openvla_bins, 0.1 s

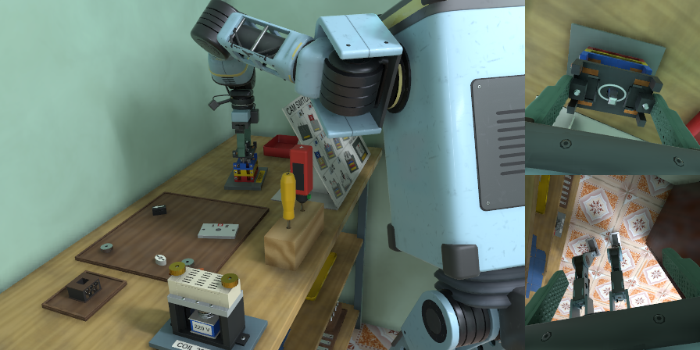R 508 -231 1168, 4 92 40, 98 -11 15, 110. L -53 -84 1371, 3 92 40, 14 -40 91, 89. Base. Camera 572, -4 -92 -39

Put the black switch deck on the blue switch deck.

128 128 128 128 128 128 255 128 129 129 128 128 128 198 128 128 128
